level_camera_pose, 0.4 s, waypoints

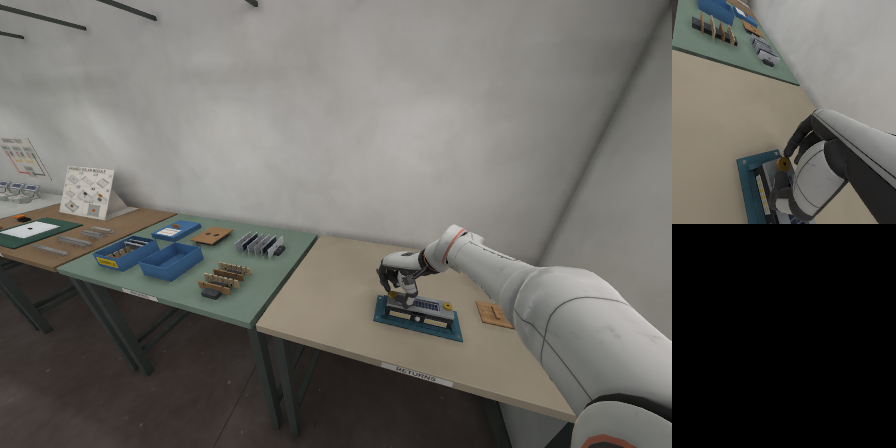R 178 512 522, 0 100 4, -46 -4 89, 15, tips 24 41 154, 24 92 157, 9 62 105, -14 57 93, -30 55 84. Base. Camera 576, 0 45 89, 100 0 0
R545628381500600504454496589015t500500500i500500500m500500500r500500500l500500500 B500500500

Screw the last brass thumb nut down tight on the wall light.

R544628381496600502415496552015i500500499
